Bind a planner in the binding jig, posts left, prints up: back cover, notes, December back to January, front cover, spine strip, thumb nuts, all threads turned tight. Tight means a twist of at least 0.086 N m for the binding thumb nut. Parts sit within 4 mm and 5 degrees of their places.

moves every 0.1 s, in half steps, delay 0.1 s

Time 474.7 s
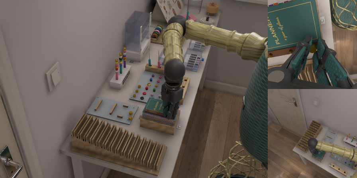C540 R543746502500600500566500425013e562704620

R500500500500532500500e500502500
R500500500500560500500e500502500
R500500500500582500500e500500498
R500502500502596500500e500502502
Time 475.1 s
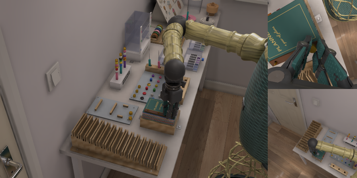C540 R543746502500600499532499405013e562704620

R500502500502600498500e500502502
R500502500502600498500e500500502
R500502500502600498500e497498497
R500502500502602500500e498496498
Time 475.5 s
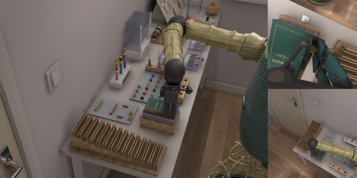C540 R543746502500600499459499409013e562703620

R500502500502602500500e498500498
R500502500500602498500e502500502
R500502500500600498500e502500502
R500502500502600498500e500500500
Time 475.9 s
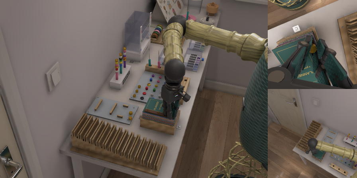C540 R543746502500600499407499462013e562703620

R500502500502602498500e497502497
R500502500502602498500e500500498
R500502500500600498500e502500502
R500502498500600500500e500498500
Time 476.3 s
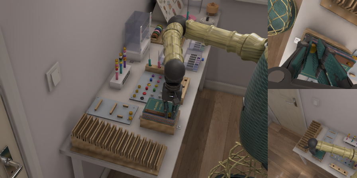C540 R543746502500600499407500536013e562703620

R500502500500602500500e500498500
R500502500500602498500e500500498
R500502500502602498500e500502500
R500502498500600498500e499500496
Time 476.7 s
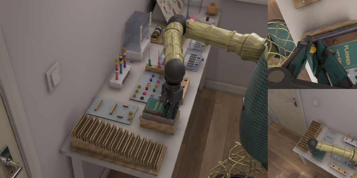C540 R543746502500600499457500590013e562703620

R500502498500602500500e500500502
R500502500500602498500e502502502
R500502500500600498500e500500500
R500502500502600498500e500498498
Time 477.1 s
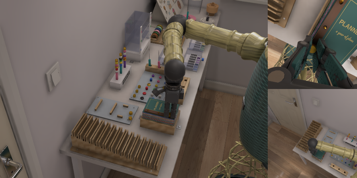C540 R543746502500600499530501595013e562702620

R500502500502600498500e498500498
R502502498500602498500e500498500
R500502500502600500500e498500498
R500502500502590500500e500498498
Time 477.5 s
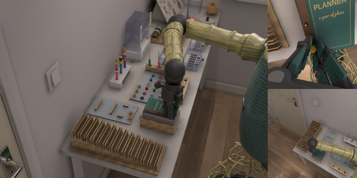C540 R543746502500600500587500549013e562702620

R500502500500578498500
R500502500500548498500e502500502
R500502500500518500500
hold
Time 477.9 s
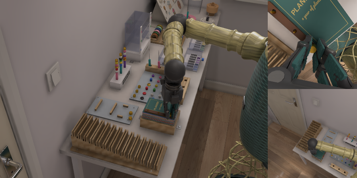C540 R543746502500600500599500513013e562702620

hold
R500502500500500498511
hold
hold
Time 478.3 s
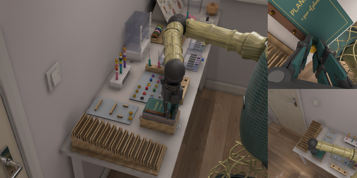C540 R543746502500600499599500513025e562702620

hold
R502498498500488500500
R502498498500462502500e497498497
R500498500500434502500e500502502
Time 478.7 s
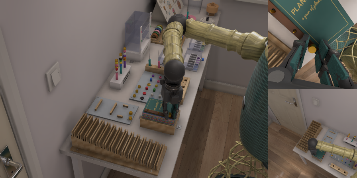C540 R543746501500600500597500525024e562702620

R500498500500414500500e500502500
R500498500500404500500e500496498
R502502498500400500500e500502502
R500498500498398500500e502500502
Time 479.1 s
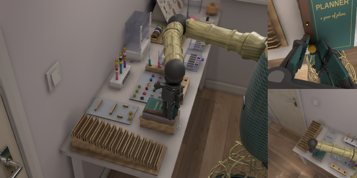C540 R543746502500600500559500581024e562702620

R500498500500398500500e500502502
R500500500500400500500e497500497
R500500498500400500500e498498498
R500500500500398500500e500502502
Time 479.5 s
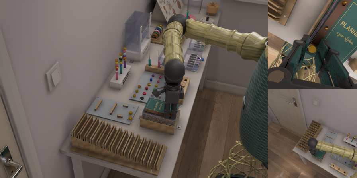C540 R543746502501600500488500599024e562702620

R500496500498398502500e502498502
R500502498498400502500e502502502
R500500498500400500500e498500498
R500500500500400500500e500500500
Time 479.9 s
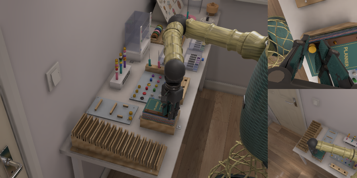C540 R543746502500600499423500564024e562702620

R502500500500398500500e500504502
R500498500500398502500e500500502
R502502500500398500500e500504502
R500500498500400500500e498498498
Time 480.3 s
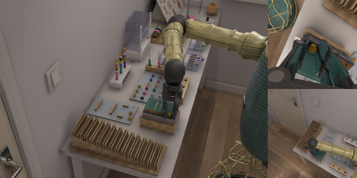C540 R543746502500600500400500493024e562702620

R500500498498400500500e500498500
R500498500498400500500e503500503
R500498500500398502500e501500504
R500502500500398502500e500504502
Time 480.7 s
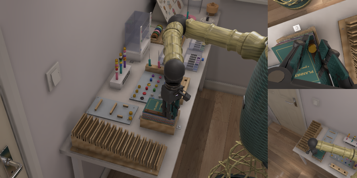C540 R543746502500600500432500427024e562702620

R500500500500400500500e500502502
R500498500500400500500e500500502
R502500498500400500500e498500498
R500500498500398500500e498498498
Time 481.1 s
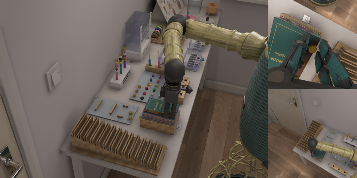C540 R543746502500600500500500400024e562702620

R500500500498400500500e503500503
R500498500498412500500e502500502
R500500500500428500476
R500502498500458500500e500504502
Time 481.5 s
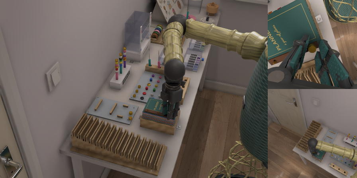C540 R543746502500600500561499420024e562702620

hold
R502500500500498500500
R502500500500504500500
R500500500500530500500
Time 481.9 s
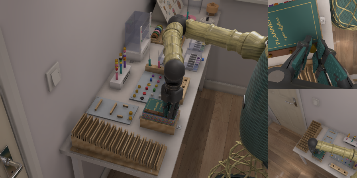C540 R543746502500600499565499424013e562703620

R500500500500558500500e500500500
R500500500502580500500e497504497
R500502500502594500500e497502497
R500502500500600500500e502500502
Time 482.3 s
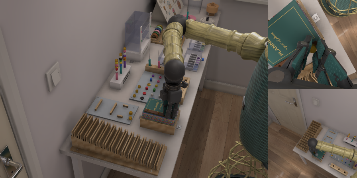C540 R543746502500600499515499401013e562703620

R500502500500602500500e502500502
R500502500502602498500e500502500
R500502500502602498500e498500498
R500502500502602498500e497498497
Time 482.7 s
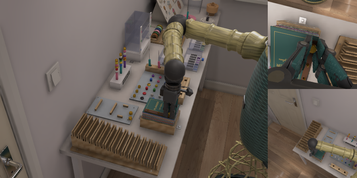C540 R543746502500600499443499418013e562702620

R500502500502600500500e500504502
R500502500502600500500e500504502
R500502500502602498500e500502502
R500502500502602498500e498500498
